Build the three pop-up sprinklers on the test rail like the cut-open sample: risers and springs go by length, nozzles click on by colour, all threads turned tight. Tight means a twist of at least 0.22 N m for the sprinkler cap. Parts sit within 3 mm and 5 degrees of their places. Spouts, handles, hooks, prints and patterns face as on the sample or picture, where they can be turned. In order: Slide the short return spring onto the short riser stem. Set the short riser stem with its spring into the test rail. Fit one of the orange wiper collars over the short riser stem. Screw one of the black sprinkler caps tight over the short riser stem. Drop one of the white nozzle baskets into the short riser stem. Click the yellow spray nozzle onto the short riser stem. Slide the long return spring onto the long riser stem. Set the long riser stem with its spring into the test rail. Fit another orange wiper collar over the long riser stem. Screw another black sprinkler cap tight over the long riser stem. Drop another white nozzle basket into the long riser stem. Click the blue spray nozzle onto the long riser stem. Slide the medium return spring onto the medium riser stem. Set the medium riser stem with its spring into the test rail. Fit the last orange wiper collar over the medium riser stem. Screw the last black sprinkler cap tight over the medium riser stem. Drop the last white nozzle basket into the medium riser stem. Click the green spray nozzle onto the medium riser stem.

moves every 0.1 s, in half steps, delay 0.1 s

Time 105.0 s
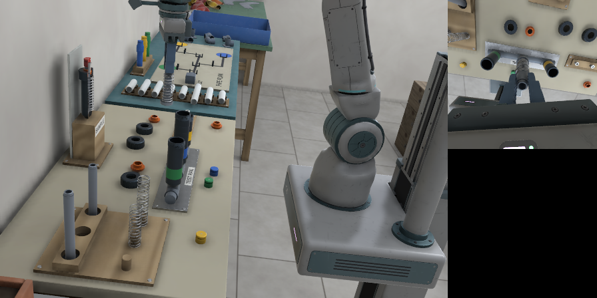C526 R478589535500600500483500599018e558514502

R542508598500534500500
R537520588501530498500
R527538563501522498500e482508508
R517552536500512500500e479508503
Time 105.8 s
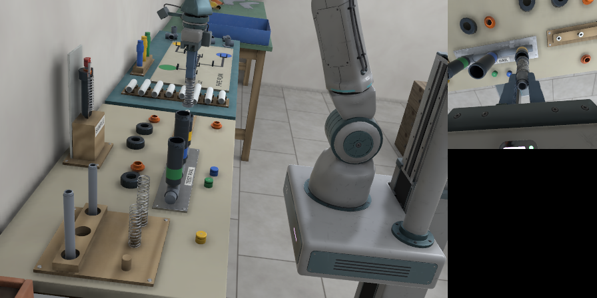C526 R488601558500600500511500599018e553516506

hold
hold
R501514498
R500528497
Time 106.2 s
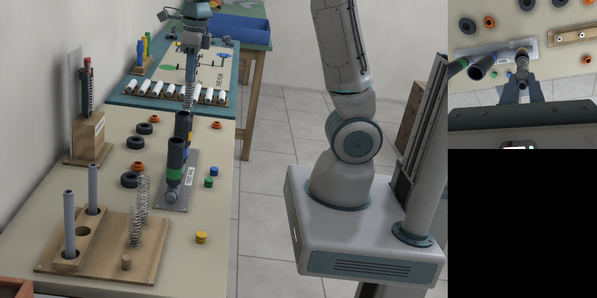C526 R488602558500600500511500599018e553516506

R500532497
R500532500
R502540501
R502548501
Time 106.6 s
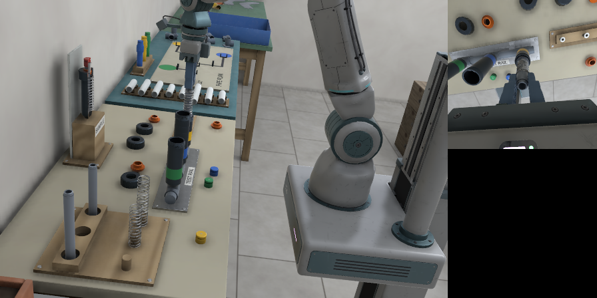C526 R488609558500600500511500599018e550517507

R501550498
R500550500503500500500
R502550501
R502550501
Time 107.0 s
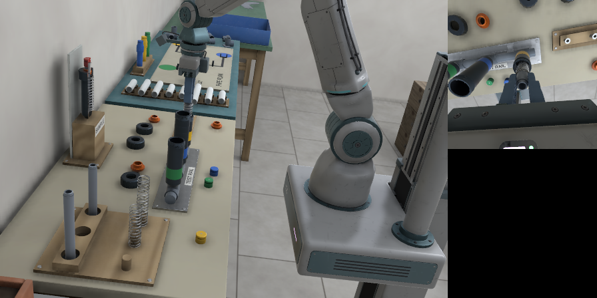C526 R488620558500600500511500599018e545520507

R502542501
R500530500
R500514500
R500504500
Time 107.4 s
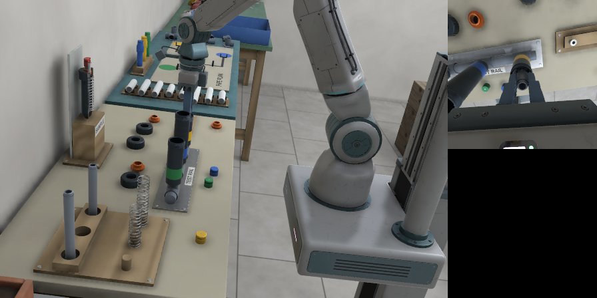C526 R488628558500600500511500599018e542521508

hold
hold
R500500500
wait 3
R500500500500500500511
hold
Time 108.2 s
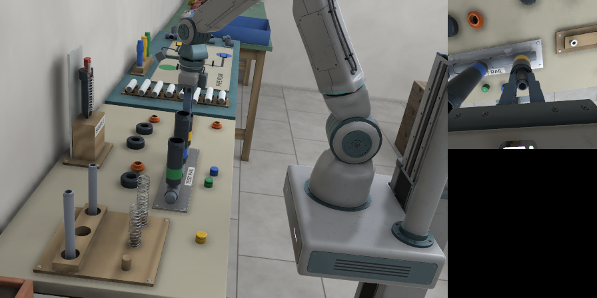C526 R488628558500600500511500599029e542521508

hold
hold
R500490500
R500464500500502500500
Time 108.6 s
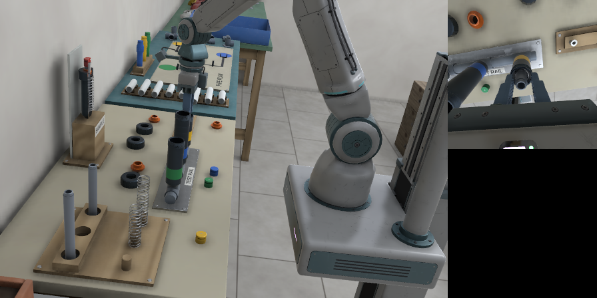C526 R488627558500600500511500599029e542521508

R500442500
R503434503500502500500
R507448517500504500511
R516478543498506499500
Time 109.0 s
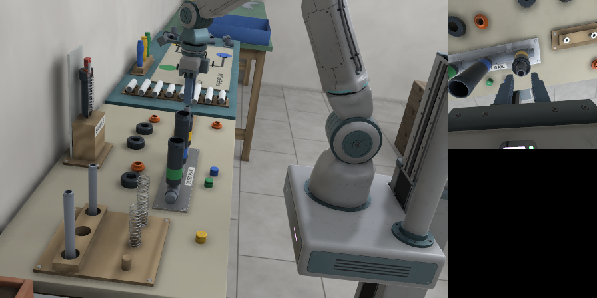C526 R488615559500600501513499599039e548518507

R526508568498508499500
R531532586500508500500
R536546593502508501500
R537554594500508500500
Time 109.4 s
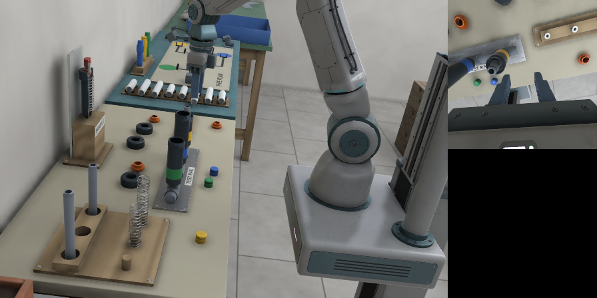C526 R494620576500600500519500598040e543522515

R537556591500508500500
R536556593502508501500
R537554591502508501500
R536554590500508500500e470546564
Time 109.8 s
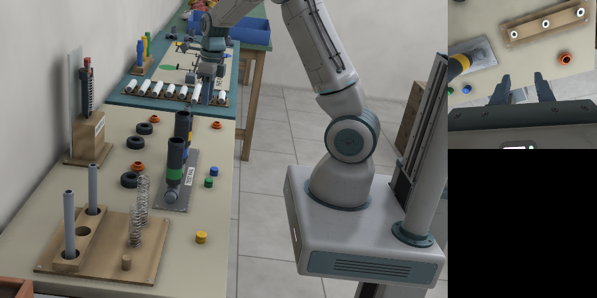C526 R502632596500600500524500597040e537530529

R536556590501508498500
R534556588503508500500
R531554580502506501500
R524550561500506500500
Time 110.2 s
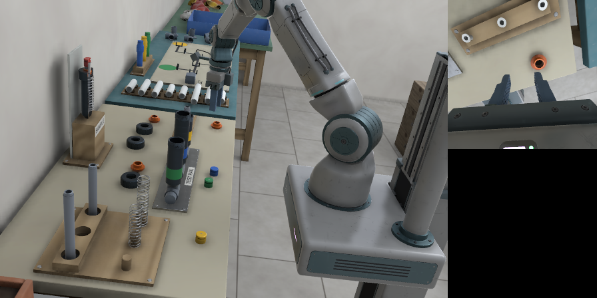C526 R509644615500600500530500595040e532541544

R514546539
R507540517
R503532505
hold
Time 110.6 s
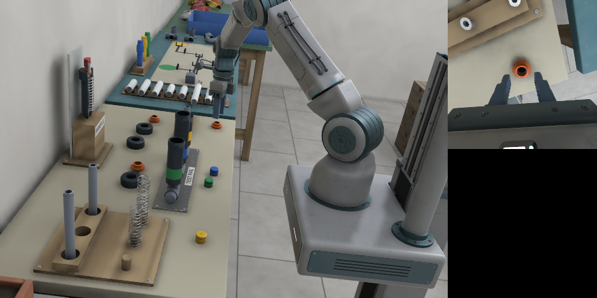C526 R511653620500600500531500595040e531547550

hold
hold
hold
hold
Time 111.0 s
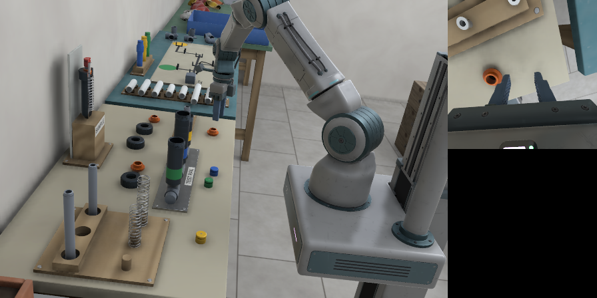C526 R511654620500600500531500595040e531547550

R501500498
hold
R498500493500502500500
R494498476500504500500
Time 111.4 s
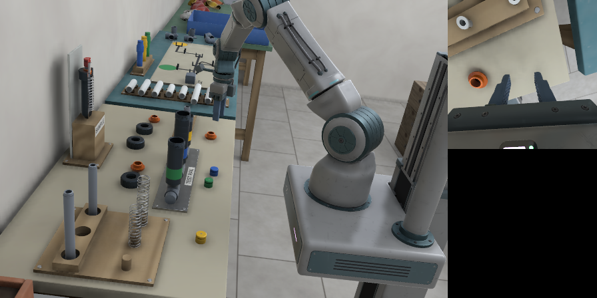C526 R511654620500600500532500595040e531546550

R491494455500506500500
R487492436500508500500
R487494430500510500500
R487498438500510500500
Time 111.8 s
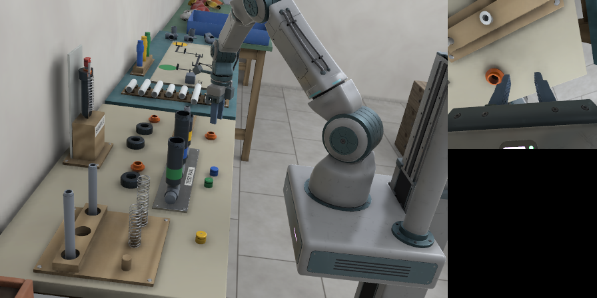C526 R508653607500600500537500593040e530541541

R491502452500508500500
R492506467500506500500
R496508480
R499506492
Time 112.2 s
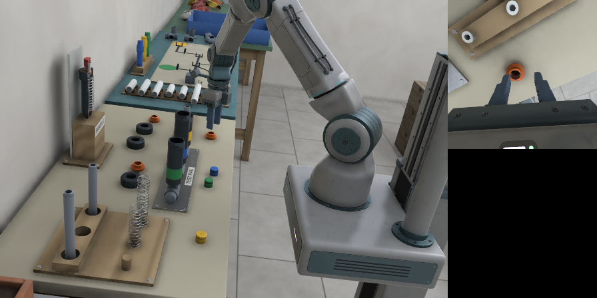C526 R507654600500600500541500591040e530538537

hold
hold
R497510492
R495522485
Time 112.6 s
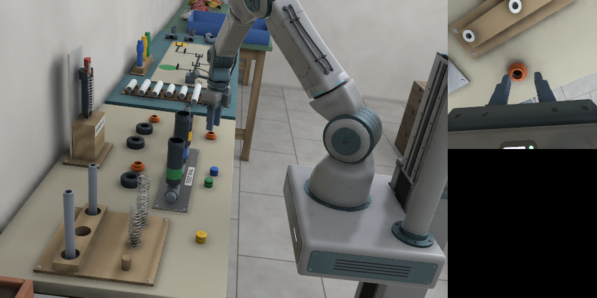C526 R507655599500600500541500591040e529539537

R495528488e484514500
R498526496
R500516500
R501506498
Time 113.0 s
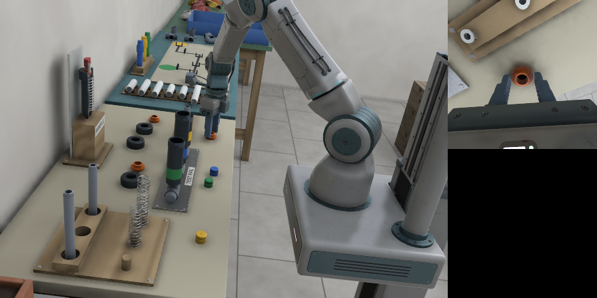C526 R506660597500600500541500591040e527541537

hold
hold
R499498502500500500478
hold
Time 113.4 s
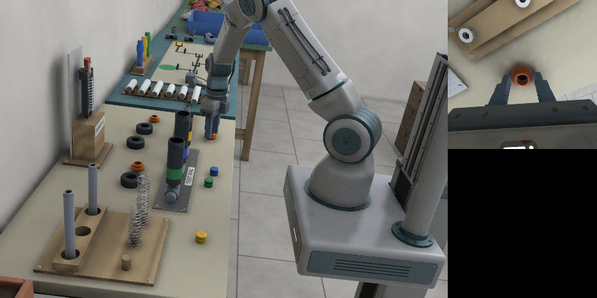C526 R506660597500600500541500591025e527541537

R500500500
hold
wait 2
R498474499
R498446496
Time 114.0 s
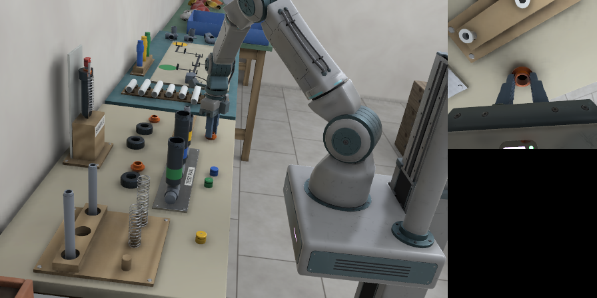C526 R506658597500600500541500591025e528540536

R495420488
R489408479
R484406470
R479412460
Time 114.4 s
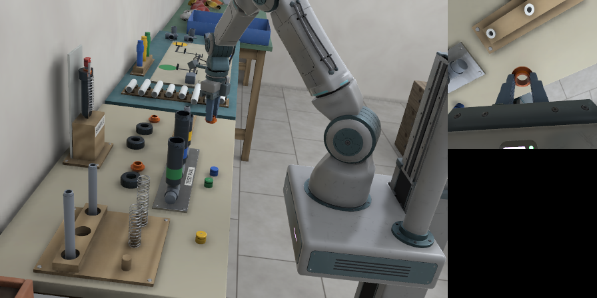C526 R504639593500600501541500591025e534531527

R475420449
R469428441
R464438432
R461444426
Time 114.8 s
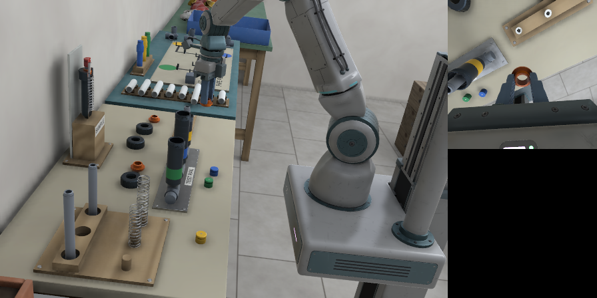C526 R498624580500600501541499591025e541523516

R461448420
R461454420
R464468426
R469484438e507494471
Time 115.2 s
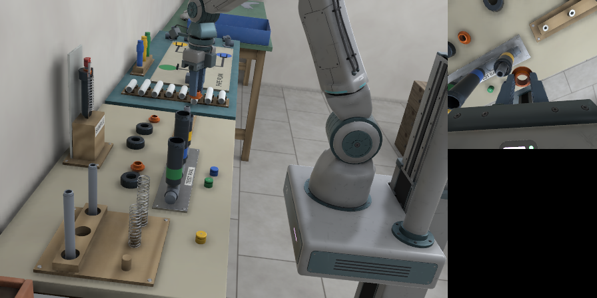C526 R490614564500600501541499591025e547519507

R479502457
R489516477
R495514493
hold
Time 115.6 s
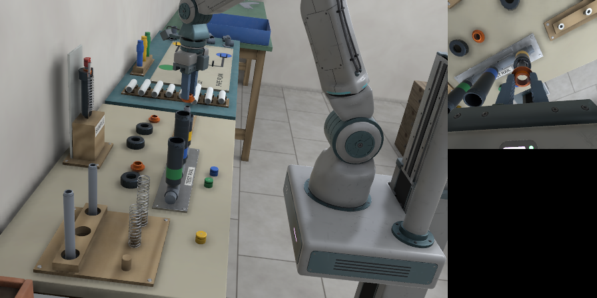C526 R487616557500600500541500591025e546519504

hold
hold
R503512500
R503522500
R503526500
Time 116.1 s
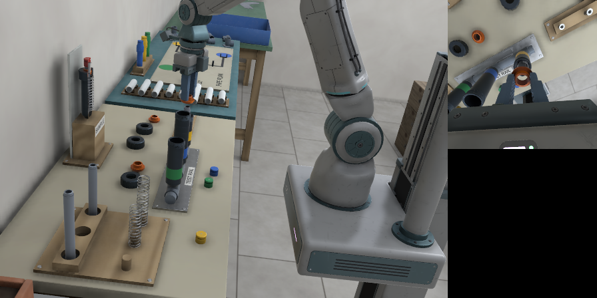C526 R488617557500600500541500591025e545519505

R502524501
R500530500
R500536500
R500536500
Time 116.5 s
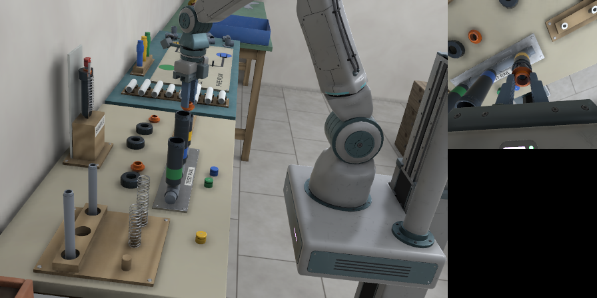C526 R488623557500600500541500591025e542521505

R502530501
R502520501
hold
hold
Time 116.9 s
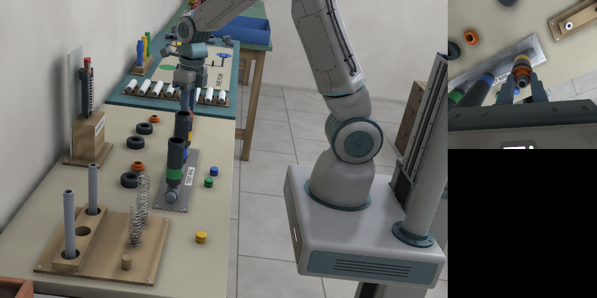C526 R487627557500600500541500591025e541522506

R500500500
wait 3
R500500500500500500510
hold
hold
